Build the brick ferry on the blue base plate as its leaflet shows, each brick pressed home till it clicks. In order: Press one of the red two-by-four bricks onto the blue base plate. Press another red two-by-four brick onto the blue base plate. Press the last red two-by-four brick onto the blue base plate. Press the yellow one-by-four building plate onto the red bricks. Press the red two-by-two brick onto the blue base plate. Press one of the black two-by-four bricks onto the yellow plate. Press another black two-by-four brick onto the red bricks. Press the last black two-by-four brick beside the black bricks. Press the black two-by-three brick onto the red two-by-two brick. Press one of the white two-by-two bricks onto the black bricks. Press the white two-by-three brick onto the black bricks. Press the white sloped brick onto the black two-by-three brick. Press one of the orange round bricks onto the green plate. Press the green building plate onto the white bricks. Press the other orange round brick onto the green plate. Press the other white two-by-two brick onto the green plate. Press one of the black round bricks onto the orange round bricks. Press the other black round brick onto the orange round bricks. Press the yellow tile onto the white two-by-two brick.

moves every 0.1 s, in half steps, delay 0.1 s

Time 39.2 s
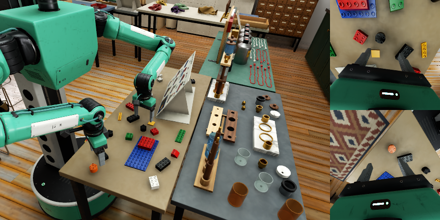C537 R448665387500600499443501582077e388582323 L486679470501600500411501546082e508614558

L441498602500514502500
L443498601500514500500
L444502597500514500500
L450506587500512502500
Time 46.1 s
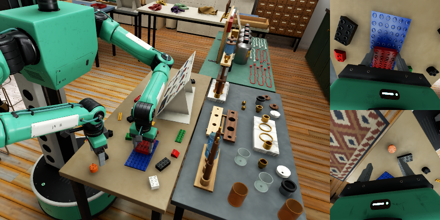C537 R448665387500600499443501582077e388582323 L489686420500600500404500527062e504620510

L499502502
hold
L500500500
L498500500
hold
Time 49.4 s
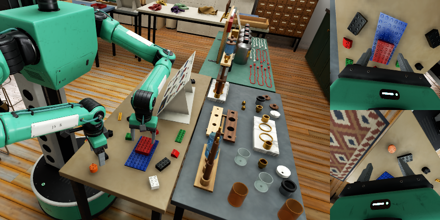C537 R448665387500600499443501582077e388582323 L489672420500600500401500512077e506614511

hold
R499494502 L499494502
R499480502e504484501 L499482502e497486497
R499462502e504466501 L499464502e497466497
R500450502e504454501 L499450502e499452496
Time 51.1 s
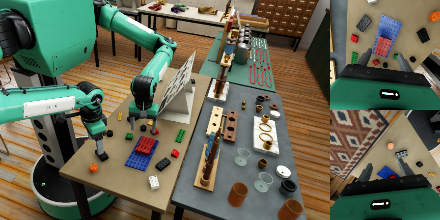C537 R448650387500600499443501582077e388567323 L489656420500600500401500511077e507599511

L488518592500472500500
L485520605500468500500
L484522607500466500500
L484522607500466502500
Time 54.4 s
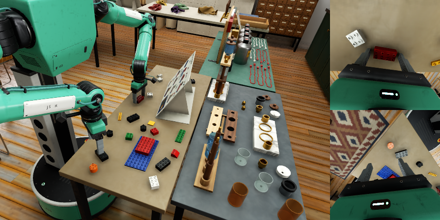C537 R448650388500600499443501582077e389566323 L474689527500600500455500411082e475596611

hold
L498498500500500500460
L498498500500500500460
L498498500500500500460
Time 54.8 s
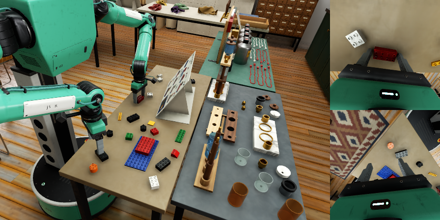C537 R448650388500600499443501582077e389566323 L474689526500600500455500411065e475597611

L498498500500500500490
L498498500500500500490
L500498500500500500490
hold
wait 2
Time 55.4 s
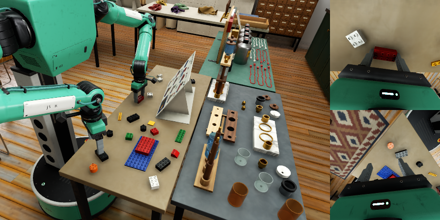C537 R448650388500600499443501582077e389566323 L474689526500600500455500411062e475596611

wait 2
L498488500
L499476494500504500500
L510468465500514500500
L521470429500526500500
L531478403502534500500
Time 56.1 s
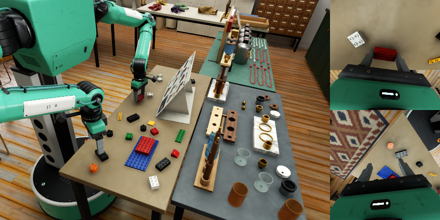C537 R448650388500600499443501582077e389566323 L474686525500600500453500412062e476596610

L534484392502538500500e568542404
L532488391500538500500e565534399
L532488391500538498500e559528398
L532488391498538499500e552524396
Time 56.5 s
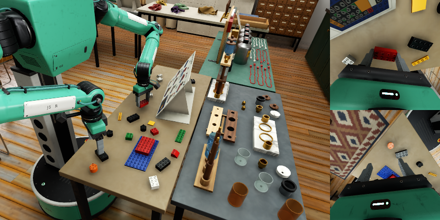C537 R448650388500600499443501582077e389566323 L482681503500600501431500428062e489605592

L532488391500536498500
L526488392500536500500
L520488392500538500500
L513490389498538500500
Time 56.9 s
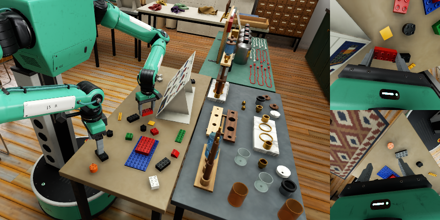C537 R448650388500600499443501582077e388566323 L489679480500600501414500449062e499609570

L506490387498538499500
L497488389500536498500
L492488388500536498500
L488488388500538500500
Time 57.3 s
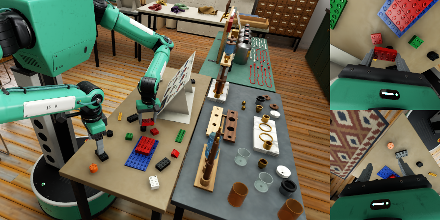C537 R448650387500600499443501582077e388566323 L491678456500600501403500474062e505610546

L486490388498538500500
L486490388498538499500
L486490390498536499500
L486492396500534500500
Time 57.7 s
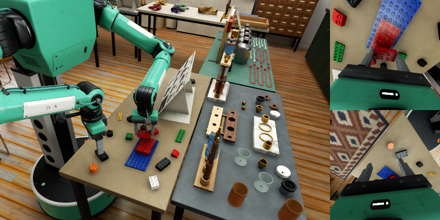C537 R448650387500600499443501582077e388566323 L489676435500600501400500498062e505609522

L488498406500532500500
L491512432498524499500
L495524464498516499500
L497518488
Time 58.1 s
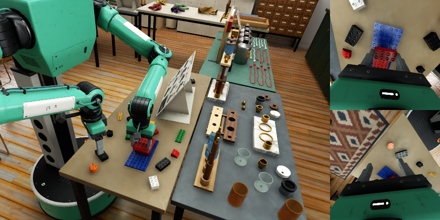C537 R448650387500600499443501582077e389566323 L487676413500600501403500524062e500608503

L500506500
hold
hold
hold
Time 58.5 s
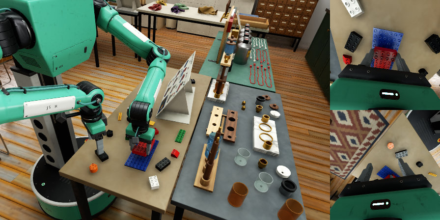C537 R448650387500600499443501582077e389566323 L487679411500600500404500527062e499608501

hold
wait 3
L499516504498500500500
L498532507
L498534509
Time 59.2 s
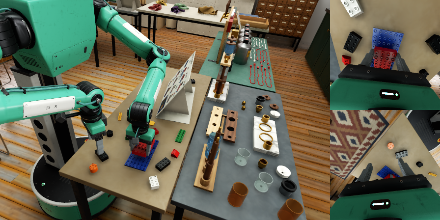C537 R448650387500600499443501582077e389566323 L487682411500600500404500527062e499609501

L500522508498500500500
L500512506
L501506504
L501502504
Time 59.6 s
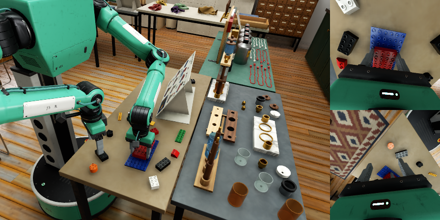C537 R448650387500600499443501582077e389566323 L487686412500600499404500527062e498612502

L499502502
hold
L500500500
hold
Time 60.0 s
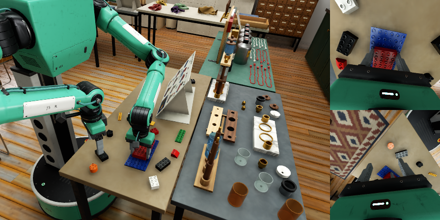C537 R448650387500600499443501582077e389566323 L487687412500600499404500527062e497612502

L499500502
hold
L499502504
L499510502
L499516502
L499524502
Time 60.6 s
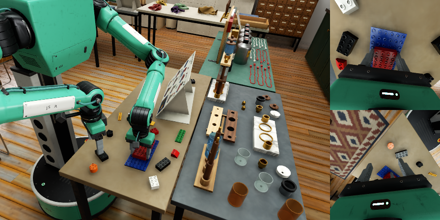C537 R448649387500600499443501582077e389566323 L487687412500600499404500527062e497612502

L499528502
L499526502
L499522502
L499512502
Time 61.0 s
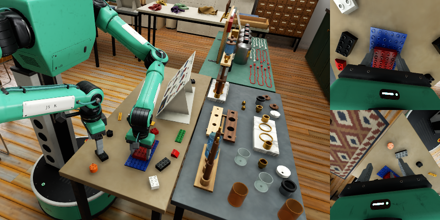C537 R448650388500600499443501582077e389566323 L487688412499600500404500527062e497613502

L499502502
L499500502
hold
hold
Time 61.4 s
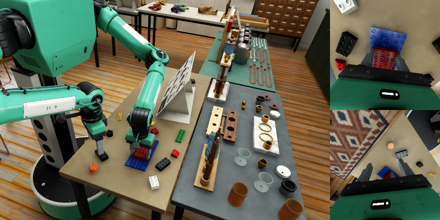C537 R448650387500600499443501582077e389567323 L487688412499600500404500527062e497612502

hold
L499500502500500500515
hold
hold
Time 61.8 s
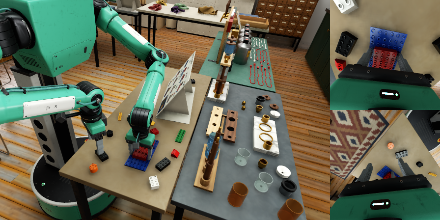C537 R448650387500600499443501582077e388566323 L487688412499600500404499527077e497612502

hold
L499494502
L499478502
L498462507500504500505
L487458530500516500500
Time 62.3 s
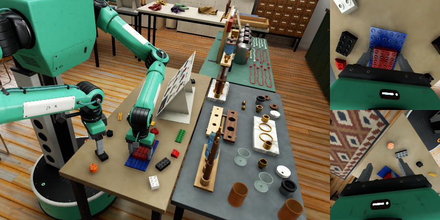C537 R448650387500600499443501582077e389566323 L486686412499600500404499527077e498612502

L472464559500530500500
L464476577500538500500
L462488584500540500500
L458496587500540500500
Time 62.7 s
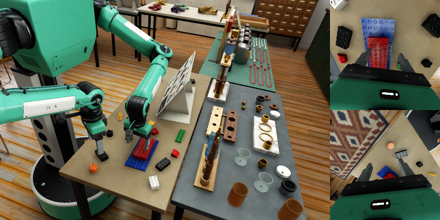C537 R448650387500600499443501582077e389566323 L482679422500600499410500544082e503608511

L458500587500540502500
L458500587502540501500
R501500506500500500473 L460500587502540500500
R517508527 L460500587500540500500
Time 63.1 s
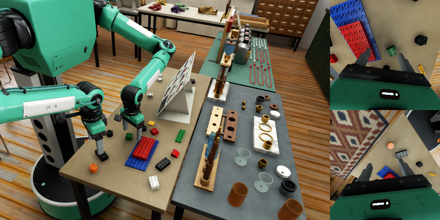C537 R448650387500600499443501582077e388566323 L473679439500600499426500568082e506607524

R537518548 L460500587500540500500
R555528569 L460500587502540501500
R563532579 L460500587502540501500
R567534584e617528553 L458500587502540501500
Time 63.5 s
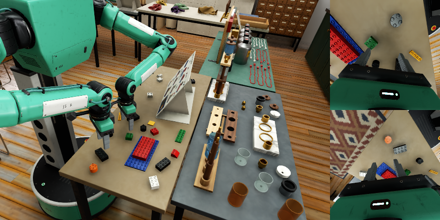C537 R455653396500600499443500582050e401569327 L465679456500600499449501586082e508604536

R567534586e612526560 L458500587500538500500
R565534585e604530566 L460504585500538500500
R565534585e591532566 L461508580500538500500
R564532583e584534571 L470518559502530500500
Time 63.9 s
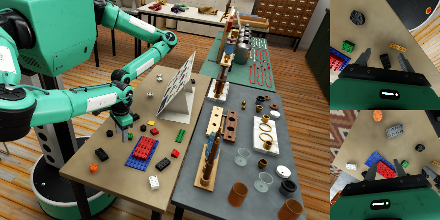C537 R469661413499600499443500582050e425575339 L456679474500600499475501597082e508602547

R564534583e579534577 L481524538502520500500
R566534582e572538579 L490520519500512500500
R566534582e566536582 L496508507500504500500
R564534583e561532586 L498500500
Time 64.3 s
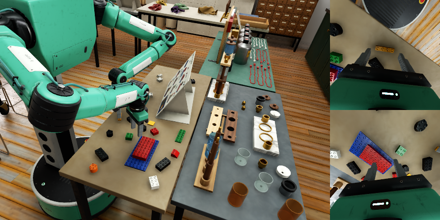C537 R483668430499600499443500582050e441582355 L452683483500600500492500600082e507603552

R564534581
R561534575
R554538565
R539538546
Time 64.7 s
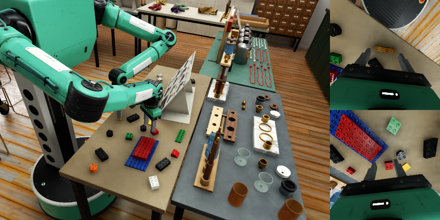C537 R496676447499600499443500582050e453589373 L452683483500600500492500600082e507603552

R521534526
R506522509
hold
hold
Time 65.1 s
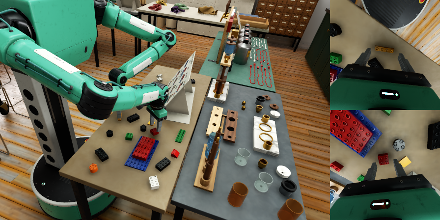C537 R502683455499600499443500582050e455595382 L452683483500600500492500600082e507603552

hold
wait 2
L497500497
hold
hold
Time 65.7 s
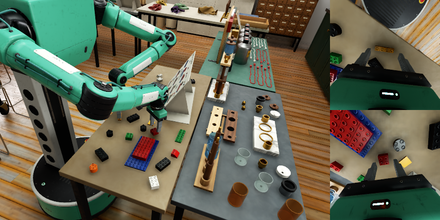C537 R502683454500600499443501582050e455595382 L452683483500600500492500600082e507603552

hold
R497504495502504500500 L498520499
R493510489502506500500 L496538499500498500500
R493518489502504500500e494508493 L496534499
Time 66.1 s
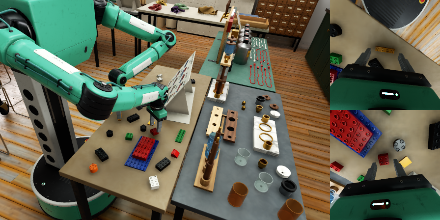C537 R502683454500600500444500583050e455595382 L452685482500600500492500600082e507604551

R497522495e499508502 L498518499500500500460
R498520500 L500506498500500500460
R498512500 L498500500500500500460
L498498500500500500490
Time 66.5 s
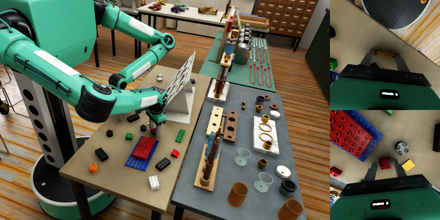C537 R501688453500600501445499584050e454597382 L452690482500600500491500600063e506607551

L498500500500500500490
R498498500500500500460 L500500498500500500490
R498498500500500500460
R498498500500500500460
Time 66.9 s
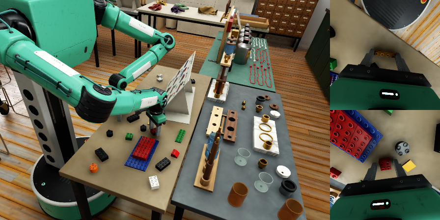C537 R501689453500600500445500584049e454597382 L452690482500600500491500600063e506607551

R498498499500500500469
hold
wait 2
R498488500
R497472497500498498500
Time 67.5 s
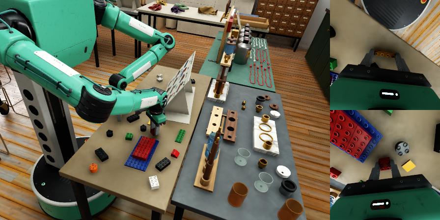C537 R501688453500600500445499583030e454597382 L452690482500600500491500600063e506607551

R492450477500486498500
R484438453500472500500
R473446426500464502500
R466466408500462502500e461462421
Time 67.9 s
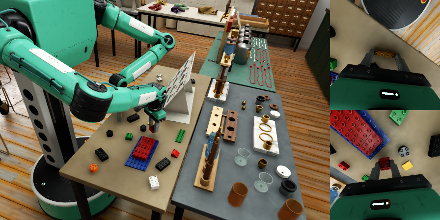C537 R499678447501600500434500576030e453592375 L452690482500600500491500600063e506607551

R463484396500462500500e455468423
R461490396498464500500e450470424
R461492396499464502500e444476428
R464492398499462502500e441478432
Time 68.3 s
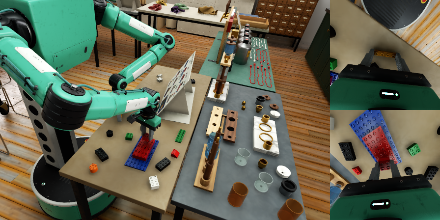C537 R492675426500600500417500555030e444584359 L452690482500600500491500600063e506607551

R465498402500464500500e441480439
R468504413500468500500
R478516438498476500500
R487524464498484500500
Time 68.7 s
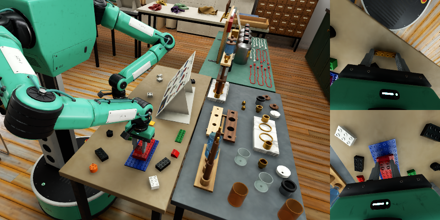C537 R486675406500600500406500533030e432580345 L452690482500600500491500600063e506606551

R493520487500492500500
L499498502
hold
hold
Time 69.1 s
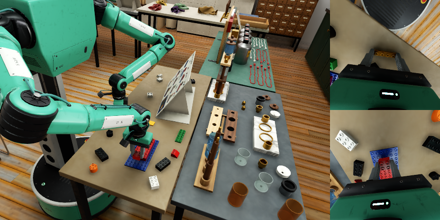C537 R484679403500600500404500528030e429581343 L452690482500600500491500600063e506606551

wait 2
R500498502
hold
R499498502
L498500500
hold
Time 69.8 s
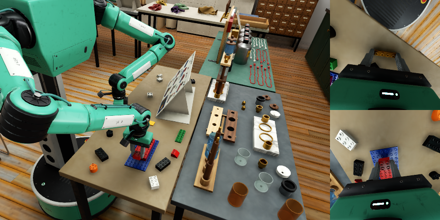C537 R485679403500600500404500528030e429581343 L452690482500600500491500600063e506606551

hold
R497502497500502500500
R497508495
R497518495499502502500
R498526499
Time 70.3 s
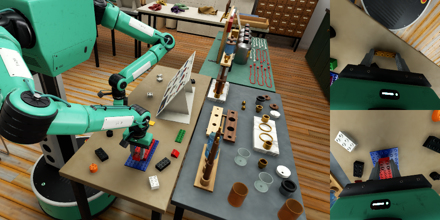C537 R484680403500600500404500529030e429582343 L452690482500600500491500600063e506607551

R501526504
R501520506500500498500
R500510506
R499506502
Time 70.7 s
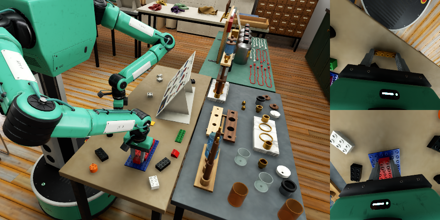C537 R485685403499600499404499530030e430585345 L452690482500600500491500600063e506607551

R499502502
R498502500
hold
R500500498
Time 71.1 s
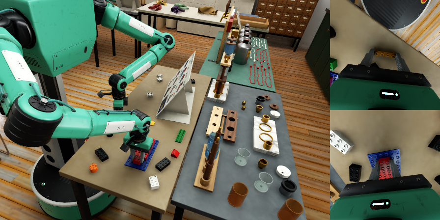C537 R485686403499600499404500529030e430586345 L452690482500600500491500600063e506607551

R498500499
hold
R496500501
R499502502
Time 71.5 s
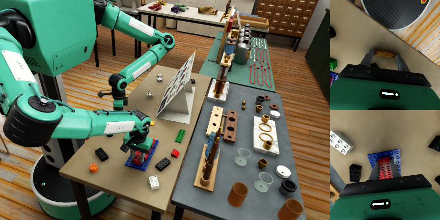C537 R485686403499600499404500530030e430586345 L452690482500600500491500600063e506607551

R499508502
R499512502
R498518500
R498518500
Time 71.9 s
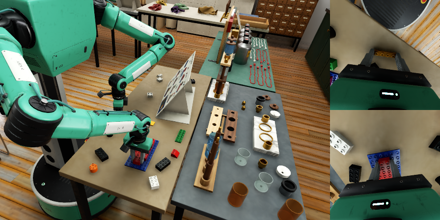C537 R485687403499600498404500530030e430586345 L451690482500600500491500600063e506607551

R498518500
R498516500e505504505
R498510500
R498502500
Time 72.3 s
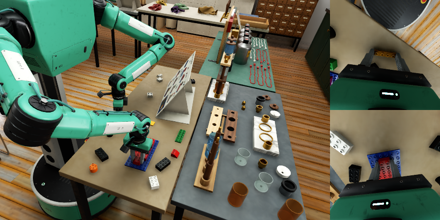C537 R485687403500600499404500530030e430586345 L451690482500600500491500600063e506607551

R498500500
hold
hold
R498500500500500500515
hold
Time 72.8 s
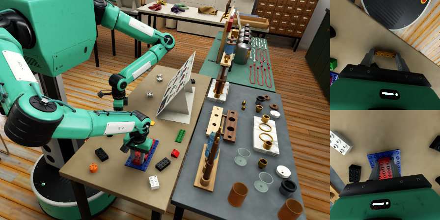C537 R485687403499600499404500529030e430586345 L452690482500600500491500600063e506607551

hold
hold
R498494500 L498496500
R498480500 L498488500
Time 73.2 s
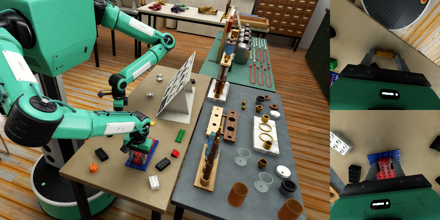C537 R485687403499600499404500529045e430586345 L452690482500600500491500600063e506607551

R495462497500498500500 L501474498500498500500
R480448476500488500500 L510458489500484500500e509476496
R461442454500478500500 L519448477500470500500
R449444437500472500500 L531454461502462500500
